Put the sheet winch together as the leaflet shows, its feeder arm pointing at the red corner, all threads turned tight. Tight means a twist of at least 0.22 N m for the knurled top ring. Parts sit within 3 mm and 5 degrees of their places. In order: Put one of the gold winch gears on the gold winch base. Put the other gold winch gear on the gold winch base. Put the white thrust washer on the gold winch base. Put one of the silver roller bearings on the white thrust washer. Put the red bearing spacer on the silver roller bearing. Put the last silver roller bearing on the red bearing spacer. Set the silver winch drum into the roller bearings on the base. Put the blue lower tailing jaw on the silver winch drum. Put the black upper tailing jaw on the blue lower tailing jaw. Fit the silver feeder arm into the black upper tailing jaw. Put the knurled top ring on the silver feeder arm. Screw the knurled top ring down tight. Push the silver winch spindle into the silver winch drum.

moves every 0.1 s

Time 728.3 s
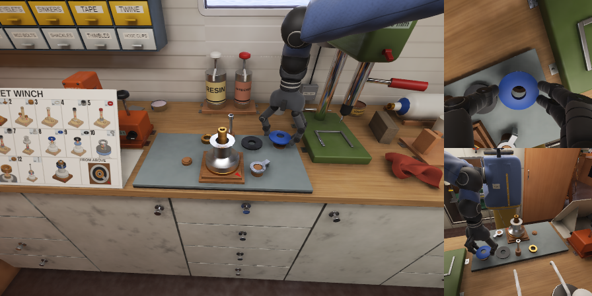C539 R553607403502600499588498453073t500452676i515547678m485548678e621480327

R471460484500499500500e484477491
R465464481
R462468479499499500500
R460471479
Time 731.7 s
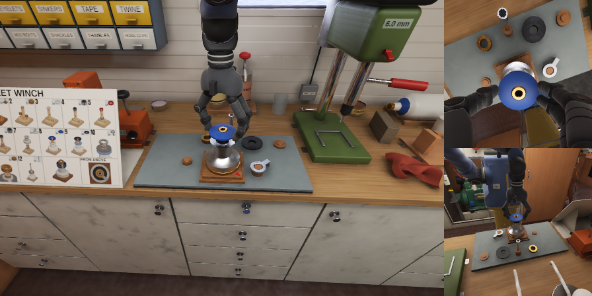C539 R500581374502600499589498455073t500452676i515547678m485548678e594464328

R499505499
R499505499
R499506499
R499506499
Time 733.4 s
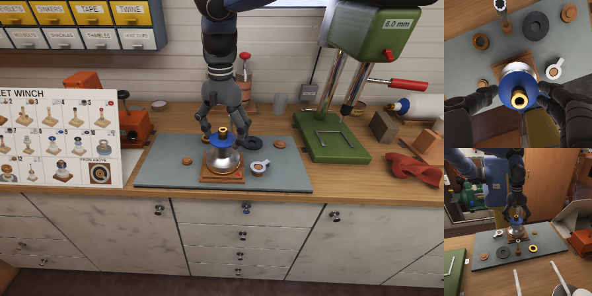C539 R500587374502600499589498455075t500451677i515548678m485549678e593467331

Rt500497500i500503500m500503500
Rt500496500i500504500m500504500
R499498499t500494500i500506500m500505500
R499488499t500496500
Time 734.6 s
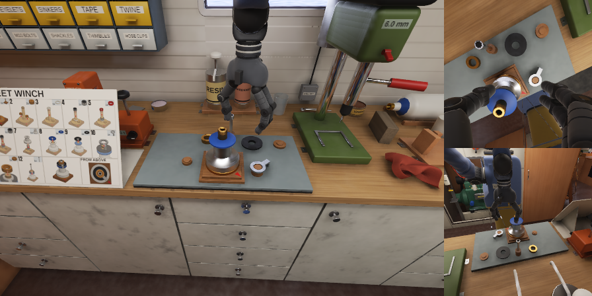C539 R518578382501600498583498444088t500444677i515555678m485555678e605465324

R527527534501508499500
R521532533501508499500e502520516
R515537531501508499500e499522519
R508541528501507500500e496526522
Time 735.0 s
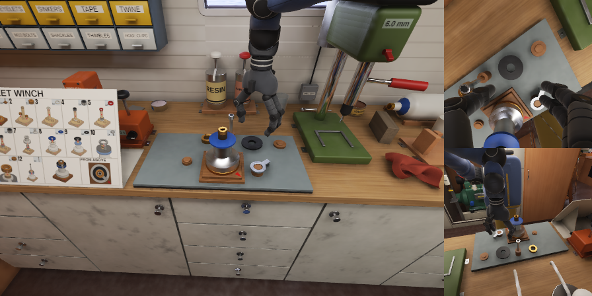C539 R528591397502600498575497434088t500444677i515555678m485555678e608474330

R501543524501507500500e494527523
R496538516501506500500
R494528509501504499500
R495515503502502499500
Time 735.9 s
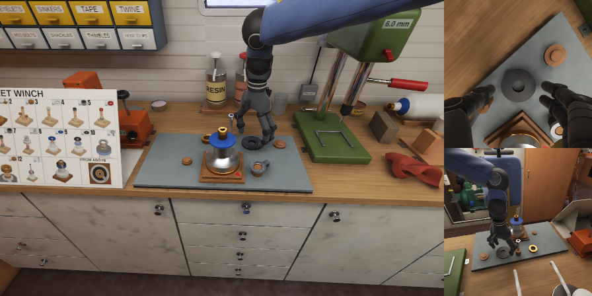C539 R528609405502600498569497427088t500444677i515555678m485555678e605485339

R499507499
R499514499t500504500i500496500m500496500
R499516499t500505500i500495500m500495500
R498513499t500505500
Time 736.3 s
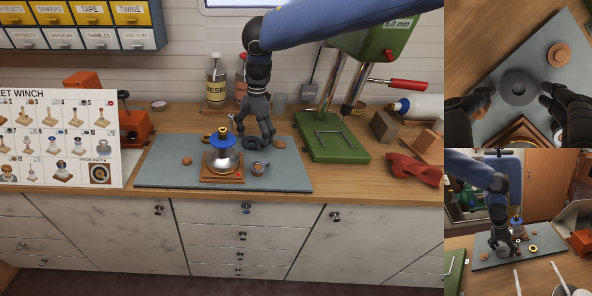C539 R528613405502600498569497427085t500446677i515553678m485553678e605488341

R498507499501500500500t500505500i500495500m500495500
Rt500505500i500495500m500495500
Rt500505500i500495500m500495500
Rt500501500i500500499m500500499
Rt500506499i500496499m500496499
Rt500512499i500492499m500492499
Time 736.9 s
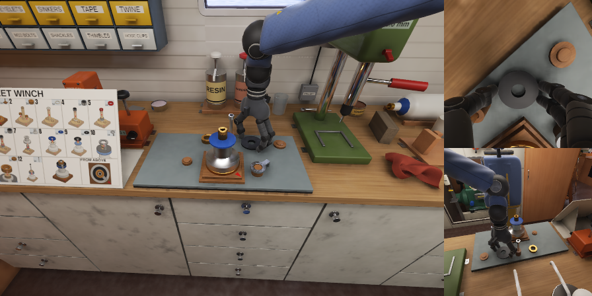C539 R527615405501600499569499427076t500449677i515549678m485548678e606489341

Rt500516498i500488499m500488499
hold
R500499498t500517498i500488499m500488499
R502489495499499499500i500488499
R503475492499498499500
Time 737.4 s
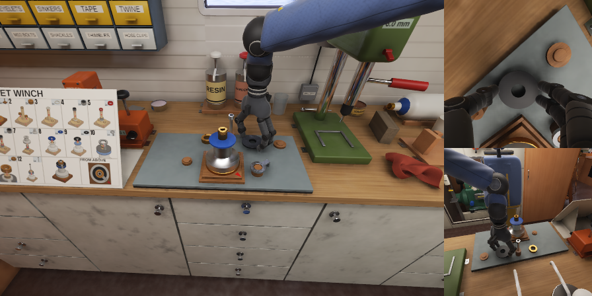C539 R528611404502600499570498428073t500451676i515547678m485547678e606487340

R502461485500497500500i500487499e504475482
R499455479500495500500e505470477
R494453475500495500500
R488455471499495499500
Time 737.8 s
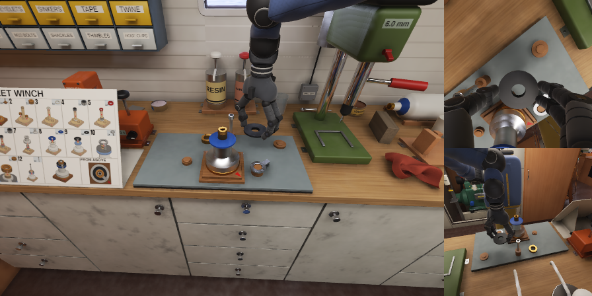C539 R527592395501600499574499433073t500451676i515547678m485547678e609475331

R482458469499495499500
R476461468499495500500
R471466467499495500500e488477486
R467471467499495500500e482479489
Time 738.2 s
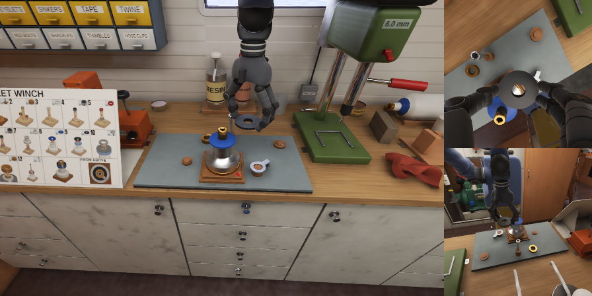C539 R517575381502600500579498439073t500451676i515547678m485547678e606465323

R461480471499495500500e478485496
R459489477499496500500
R465502488499496500500
R474511498
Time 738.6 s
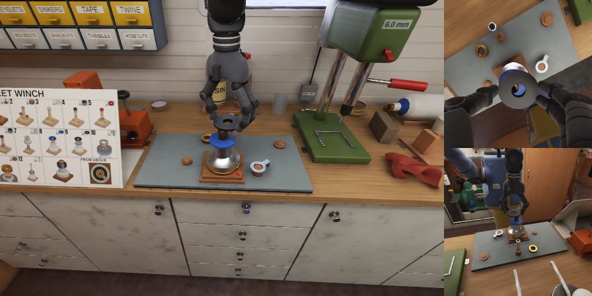C539 R503572374502600499583498444073t500451676i515547678m485547678e596460323

R486510501
R495504500500499501500
hold
hold
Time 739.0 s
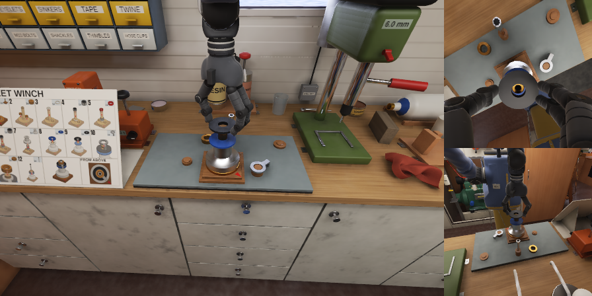C539 R500574374502600499583498445073t500451676i515547678m485547678e594462325

hold
hold
R499501499
R499502499
R499503499
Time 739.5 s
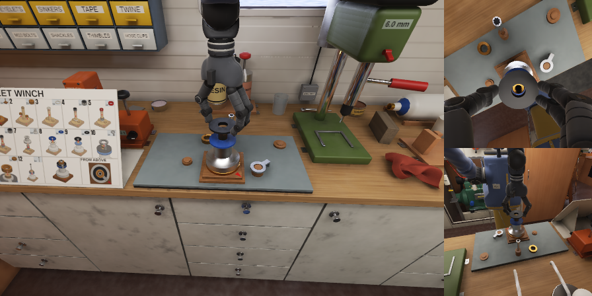C539 R500575374502600499583498445073t500451676i515547678m485547678e594462326

R499504499
R499505499
R499505499
R499505499
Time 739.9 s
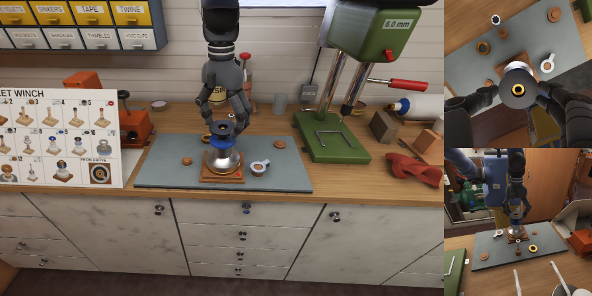C539 R500577374502600499583498445073t500451676i515547678m485547678e595463326

hold
hold
hold
R498501499
R498503499
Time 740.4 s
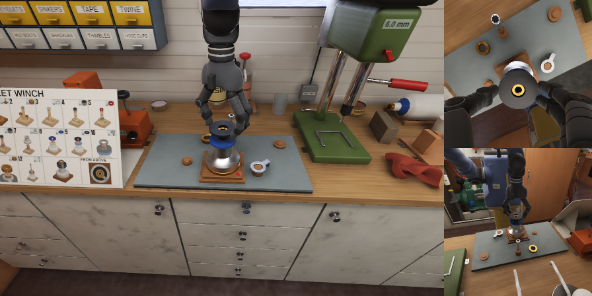C539 R500577374502600499583498445073t500451676i515547678m485547678e595463327

R498505499
R499506499
R499505499
R499505499
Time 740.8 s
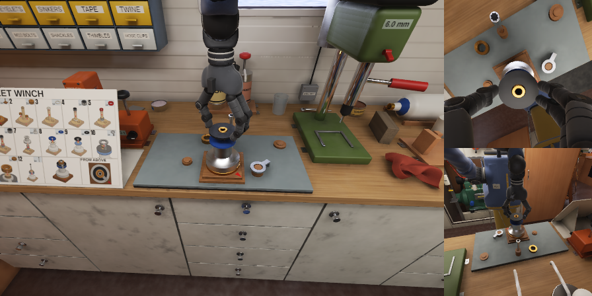C539 R500579374502600499583498445073t500451676i515547678m485547678e595464328

R498505499
R498505499
R499505499
R499505499
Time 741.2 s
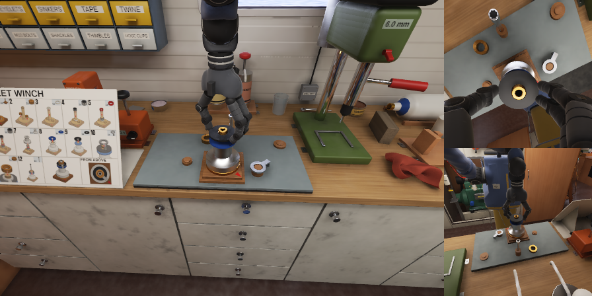C539 R499581374502600499583498445073t500451676i515547678m485547678e595466329

R499505499
R499506499
hold
R498502499
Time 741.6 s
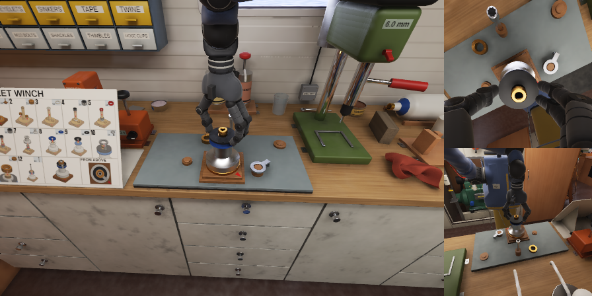C539 R500583374502600499583498445073t500451676i515547678m485547678e595467330

hold
R499501499
hold
Rt500508499i500493499m500494499
R499500499t500501500i500500501m500500501
Rt500499500i500502500m500502500
Rt500498500i500503500m500503500
Rt500496500i500503500m500503500
Rt500495500i500504500m500504500
Rt500497500i500503500
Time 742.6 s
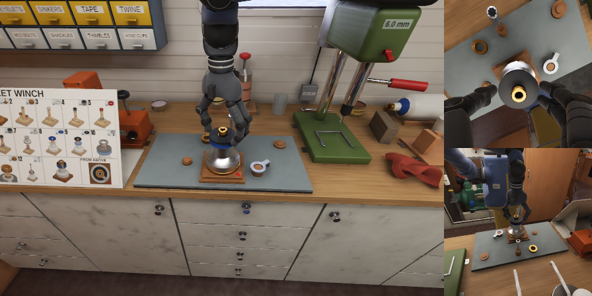C539 R500583374502600499583498445082t500447676i515552678m485551678e595467330

R499494499e497494496
R499484499e497489491
R504478498500502500500t500509500i500492500m500491500
R513477496500505500500t500512500i500488500m500488500
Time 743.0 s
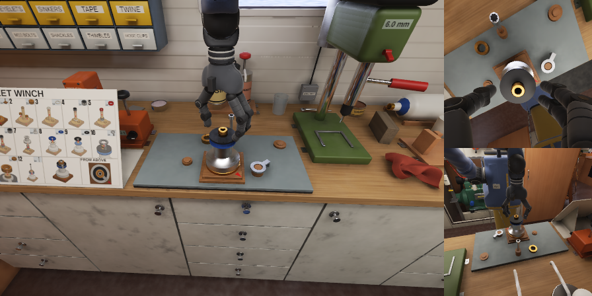C539 R501577374502600499583498444082t500447677i515552678m485551678e595463326

R526483494500507500500t500512500i500488500m500488500
R537493492500508499500t500502500i500498500m500498500
R541506492500509499500t500507499i500495499m500495499
R538520492500510500500t500502500i500498500m500498500e534512493
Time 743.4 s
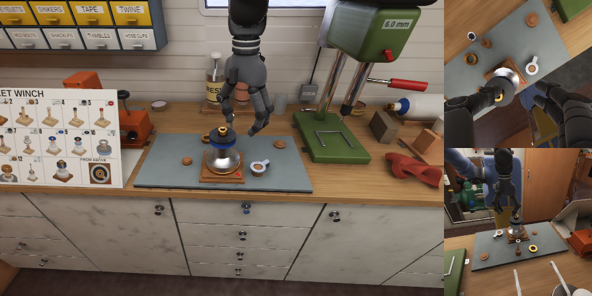C539 R515574371501600499575498434062t500457676i515542678m485542678e609463320

R531533494499510500500t500508499i500493499m500493499e528517500
R523540495499510499500t500501500i500498500m500499500
R515544496500509499500t500499500
R509544497501509500500t500497501
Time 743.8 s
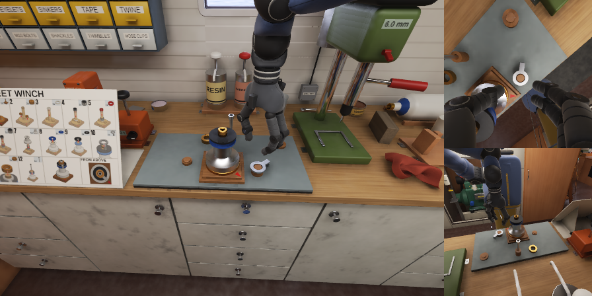C539 R527590369501600498564498424053t500462676i515538678m485538678e619472323

R505539498500508500500e506522514
R502531499500506500500e501516511
R500520499501504500500
R499508498
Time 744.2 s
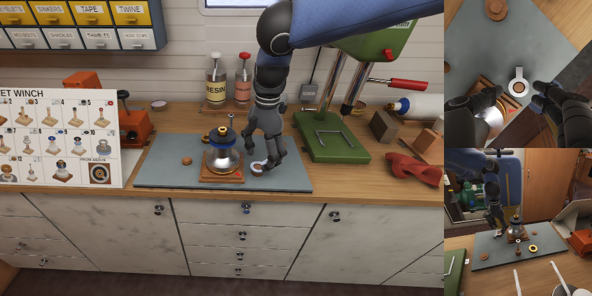C539 R528603369501600498557498418056t500460677i515538678m485538678e621480328

R499501498
hold
hold
R498508499
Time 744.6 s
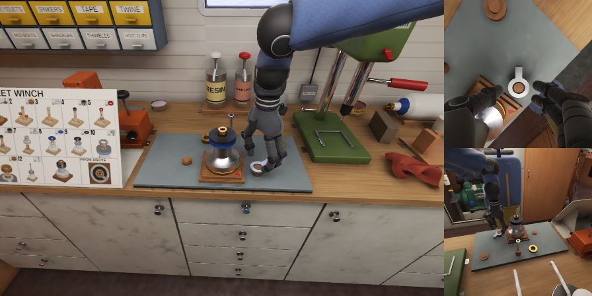C539 R528604369501600499556498417056t500460677i515538678m485538678e621480328

R497515498t500505500i500496500m500496500
R497516498i500495500
R498512499t500505500m500496500
R499507499t500506500i500495500m500496500
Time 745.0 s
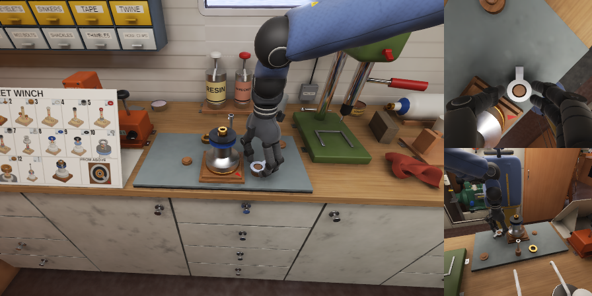C539 R528610368501600498557498418047t500464677i515534678m485535678e620484330

Rt500506500i500495500m500496500
Rt500506500i500495500m500496500
Rt500503499i500498500m500499500
Rt500509497i500494498m500495499
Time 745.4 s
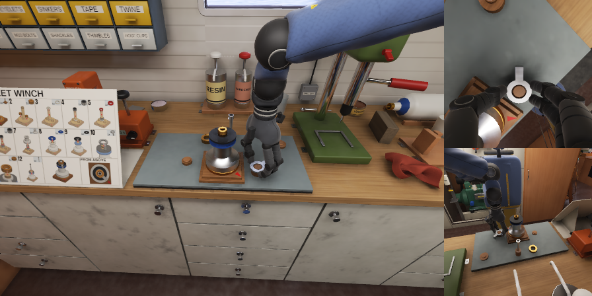C539 R528611368501600499557498418043t500467677i515532678m485533678e621484331

Rt500514495i500490497m500490497
Rt500515495i500489497m500489497
Rt500515495i500488497m500488497
R499498499t500515496
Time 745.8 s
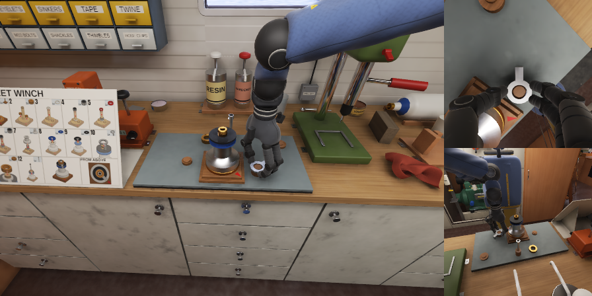C539 R528611368501600499557498418040t500469676i515531678m485532678e621484331

R498489499500504499500
R498477499500509500500
R496466500500518500500e501484488
R493460501500528500500e498482488
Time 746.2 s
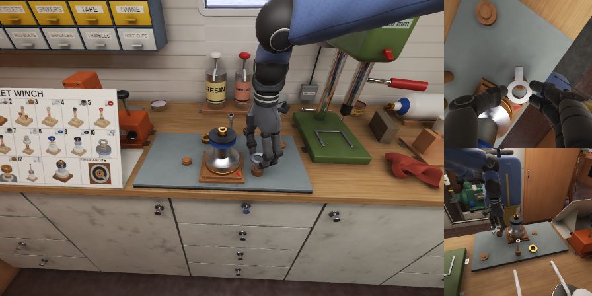C539 R527599368501600498538498407040t500469676i515531678m485532678e621480327

R488459501500532500500e495485491
R484461502499533500500e491486494
R479463504499534500500e482478492
R475465505500534500500e475472490
